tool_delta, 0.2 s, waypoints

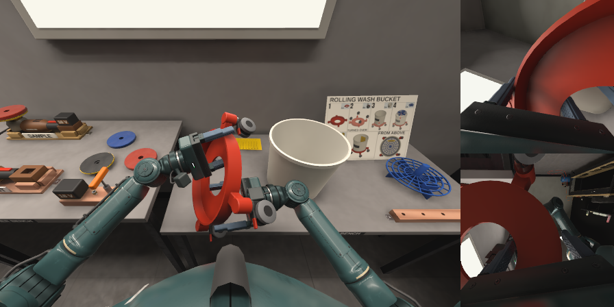R -34 385 231, -98 -3 -19, 18 19 -96, 94. L 5 281 343, 94 -16 31, 18 98 -3, 78. Base. Head 0 42. Camera 629, 0 67 74, 100 0 0

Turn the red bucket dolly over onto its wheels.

R501501500500500500500 L500497500499500500490 B500500500 E500500
